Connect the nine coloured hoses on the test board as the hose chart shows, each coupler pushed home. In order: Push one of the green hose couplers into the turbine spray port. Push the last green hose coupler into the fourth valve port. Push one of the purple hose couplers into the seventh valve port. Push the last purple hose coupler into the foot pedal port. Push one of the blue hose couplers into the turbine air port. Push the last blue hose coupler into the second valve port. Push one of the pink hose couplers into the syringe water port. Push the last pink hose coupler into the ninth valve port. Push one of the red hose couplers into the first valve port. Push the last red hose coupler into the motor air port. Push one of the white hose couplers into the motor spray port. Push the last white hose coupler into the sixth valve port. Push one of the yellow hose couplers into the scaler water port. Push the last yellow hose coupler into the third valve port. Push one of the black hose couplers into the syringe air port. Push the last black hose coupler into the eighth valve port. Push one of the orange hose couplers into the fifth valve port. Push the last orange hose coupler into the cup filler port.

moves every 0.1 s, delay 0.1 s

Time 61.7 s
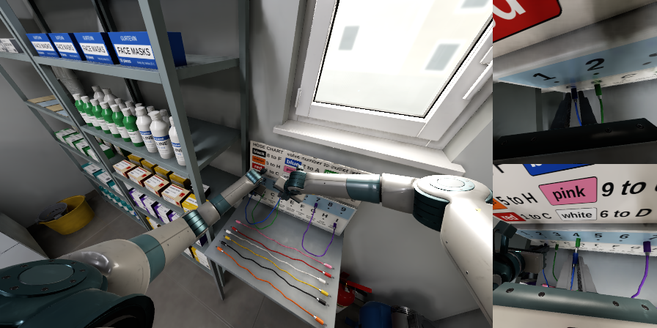C538 R544662391496586551583531454012e605569305 L510692423504589546586521453019e450633329

L496464478
R500498498 L496454473
L496450470
L492453467500500499500
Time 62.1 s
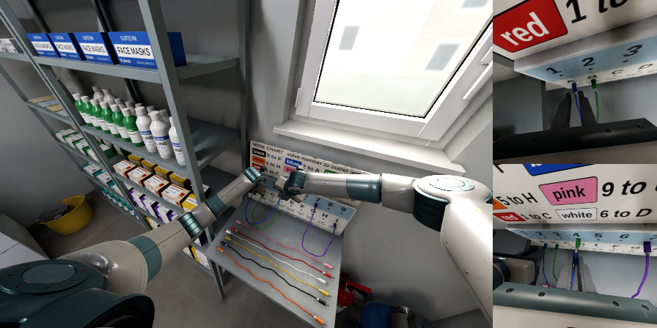C538 R544662391496586551583531454012e605569305 L509681416504589546586521453019e445634327

L487459463500499497503
L476471456501498493500
L466482449501497489500
R499499499 L457493443502496487500
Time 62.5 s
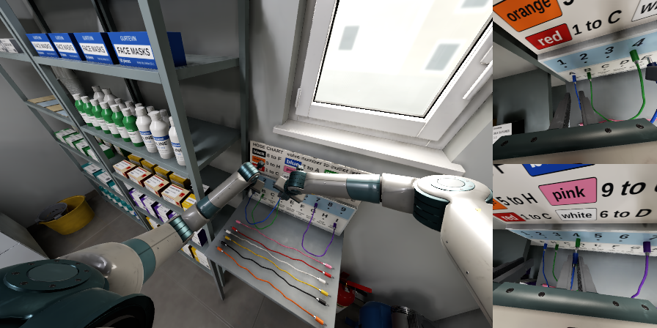C538 R544662391496586551583531454012e605569305 L505666404507588547587518454022e436637324

R497498500 L454498441502495486500
R489499505499500499500 L455506440501492486500
R479499513499500498500 L458515440499488486506
R465499524498500496500 L463526441496484487500
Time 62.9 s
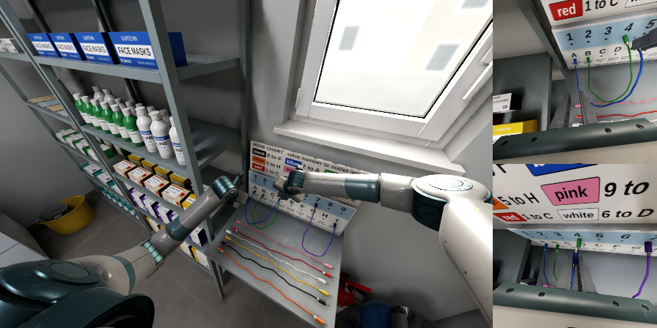C538 R543661392496586550583530454012e604569306 L490665384519584550591504459022e415645305

R453499533497500495500 L466536441494480488496e474517428
R450504536497500494500 L472537447493479490500e484514433
R455511534498501495500 L477533455494481492500e492511442
R470516527 L485521469496487495500
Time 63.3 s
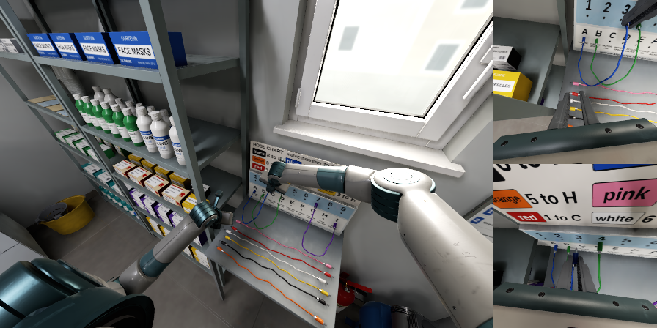C538 R528662402501588547585524453012e583571314 L478676364521584550597488481024e404651279

R486519520 L492512482498493498500
R498515513501500499500
R503509508
R503502504
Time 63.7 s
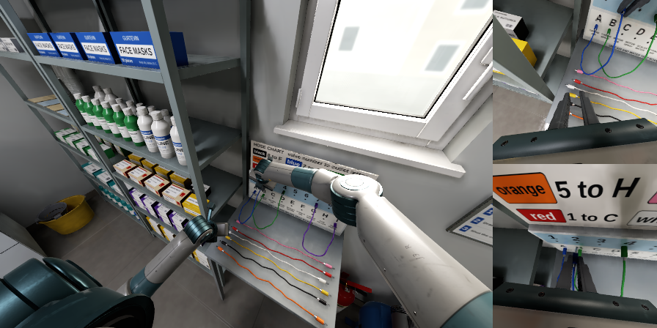C538 R521668411504589546585521452012e565579315 L474682356519585549598482493024e403653268

R502499502
R501498500
hold
hold
